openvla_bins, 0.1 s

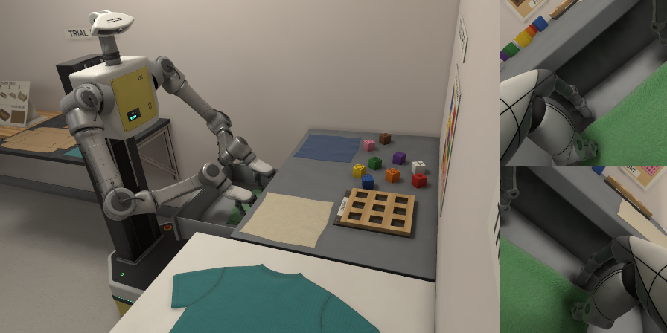R 2 192 1447, 24 88 42, 91 -6 -40, 25, tips 15 32 134, 24 73 135, 6 73 135, -11 68 131. L 78 107 1591, 23 89 40, -84 -3 54, 32, tips 15 -26 134, 25 -75 135, 7 -75 135, -11 -75 131. Base. Camera 1528, -11 -88 -47

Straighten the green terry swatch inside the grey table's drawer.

127 124 127 127 129 126 74 128 124 128 129 130 128 128 130 128 128 134 128 127 124 127 128 128 127 79 128 128 128 128 128 128 128 128 128 128 128 128 128 128 128
